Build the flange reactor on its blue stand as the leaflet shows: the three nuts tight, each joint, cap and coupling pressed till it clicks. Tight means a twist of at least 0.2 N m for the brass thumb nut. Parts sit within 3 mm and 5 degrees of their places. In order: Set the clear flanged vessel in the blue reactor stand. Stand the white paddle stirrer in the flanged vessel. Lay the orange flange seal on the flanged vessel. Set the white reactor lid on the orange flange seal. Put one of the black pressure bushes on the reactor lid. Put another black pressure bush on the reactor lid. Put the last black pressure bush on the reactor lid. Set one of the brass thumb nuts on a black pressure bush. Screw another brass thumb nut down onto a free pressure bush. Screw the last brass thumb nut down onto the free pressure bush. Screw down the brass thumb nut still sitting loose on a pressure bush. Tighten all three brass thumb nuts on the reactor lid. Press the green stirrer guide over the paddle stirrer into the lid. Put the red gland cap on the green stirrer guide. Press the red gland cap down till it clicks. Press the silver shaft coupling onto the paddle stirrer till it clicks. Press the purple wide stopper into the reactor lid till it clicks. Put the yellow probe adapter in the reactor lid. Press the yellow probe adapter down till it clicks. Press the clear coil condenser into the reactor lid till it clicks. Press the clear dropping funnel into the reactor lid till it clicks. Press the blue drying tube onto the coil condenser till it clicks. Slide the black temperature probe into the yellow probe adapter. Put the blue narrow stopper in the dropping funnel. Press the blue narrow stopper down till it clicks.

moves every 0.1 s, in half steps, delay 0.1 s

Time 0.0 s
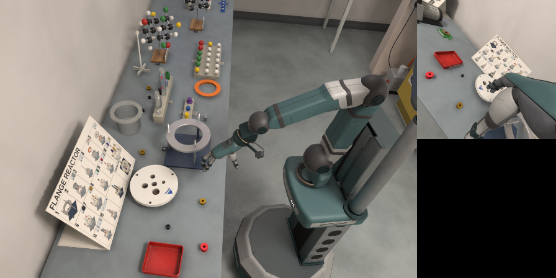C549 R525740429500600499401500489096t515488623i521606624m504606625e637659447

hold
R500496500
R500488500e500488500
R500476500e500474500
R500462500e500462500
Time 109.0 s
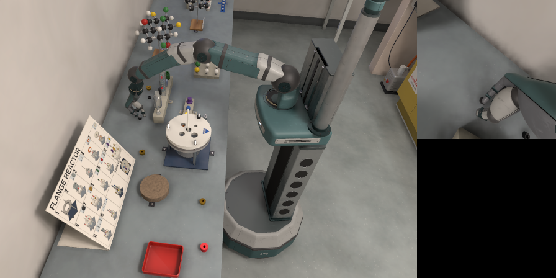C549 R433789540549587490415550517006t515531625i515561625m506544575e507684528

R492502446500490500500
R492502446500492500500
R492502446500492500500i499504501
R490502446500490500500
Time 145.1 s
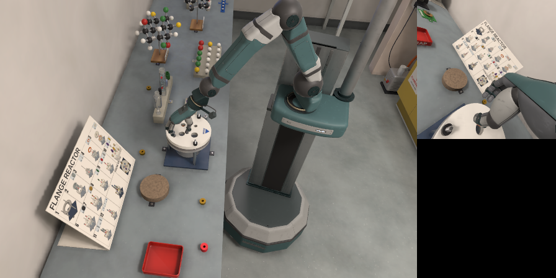C549 R481744475499600504404500474038t515520624i521573625m504574625e566628498

R456504579507506505500
R481506596507510505500
R504508607507512503500
R518508605506512503500
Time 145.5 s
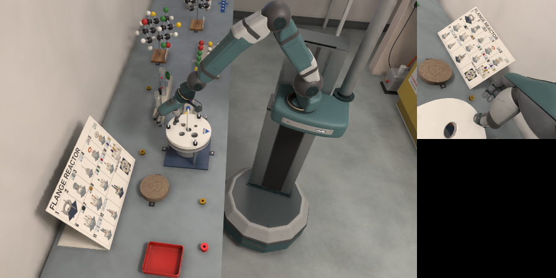C549 R473745492497600509402499479038t515520624i521573625m504574625e563629503

R524508586506512501500
R520506563504508501500
R512502535
hold
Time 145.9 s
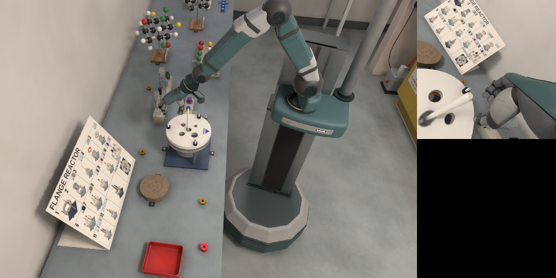C549 R477746508497599512401498486038t515520624i521573625m504574625e565628508

hold
hold
R500500502
B495500503
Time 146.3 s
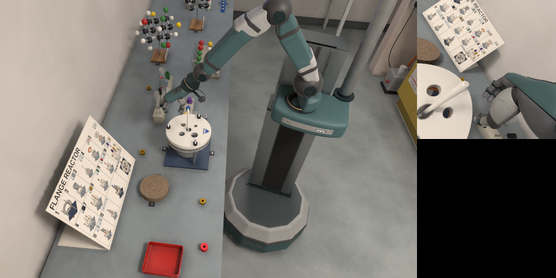C549 R477746508497599513401498486038t515520624i521573625m504574625e565628508

B486500508
B475500514
B465499519
B456499525
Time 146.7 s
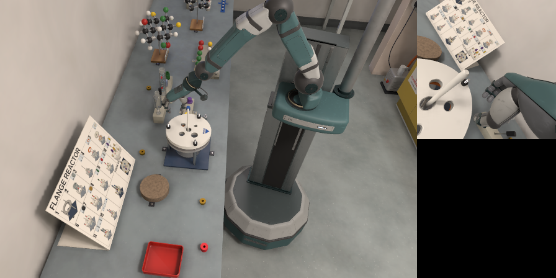C549 R480746512496599513402498483038t515520624i521573625m504574625e568628515

R500500498 B448499529
B441498532
B436498537
B432498538
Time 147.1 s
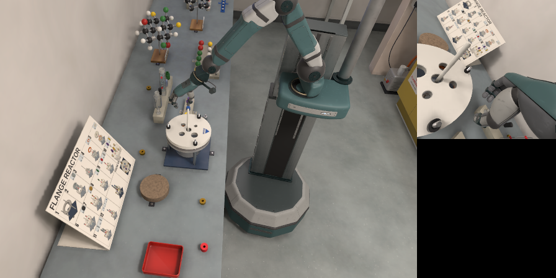C549 R488746522495599512404498473038t515520624i521573625m504574625e576628533

B429498538
B428497541
B429497541
B431497538
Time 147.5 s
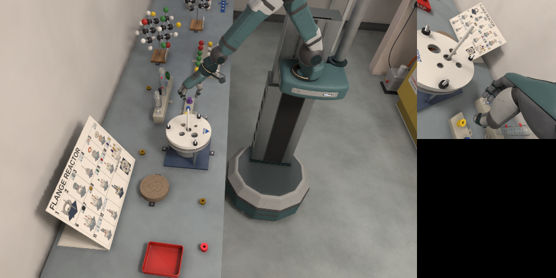C549 R497746535493599511407498462038t515520624i521573625m504574625e582628557

B435498534
B441498532
B448498529
B455499525
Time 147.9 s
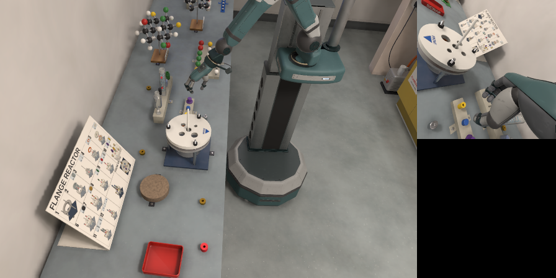C549 R503746548492599511412498453038t515520624i521573625m504574625e586628577

B464499519
B474499514
R498500499 B485499509
hold
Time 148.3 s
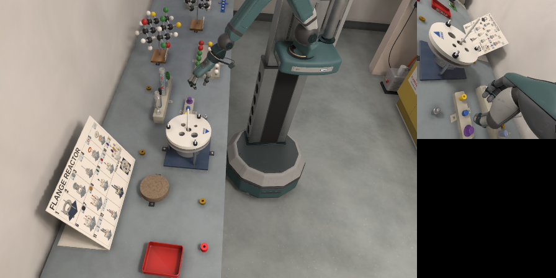C549 R505746555492599510414498450038t515520624i521573625m504574625e587628587

hold
hold
hold
hold
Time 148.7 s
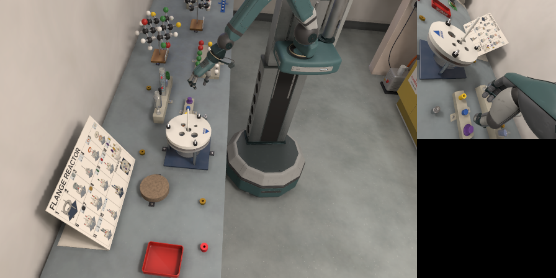C549 R504746554492599510414498450038t515520624i521573625m504574625e587628587

R493498522502502501500 B500500500
R485498545503506502500
R476496573503510502500
R468496589505512503500
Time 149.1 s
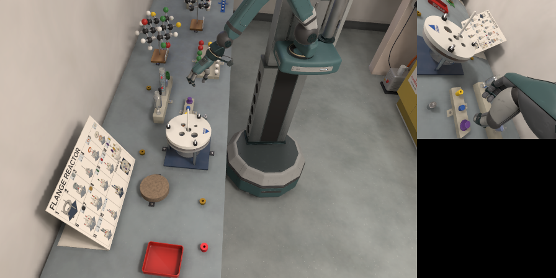C549 R502746563491599512412498453038t515520624i521573625m504574625e586628590

R459494595507512504500
R454494596508510503500
R446494594508510503500
R438494588509508504500
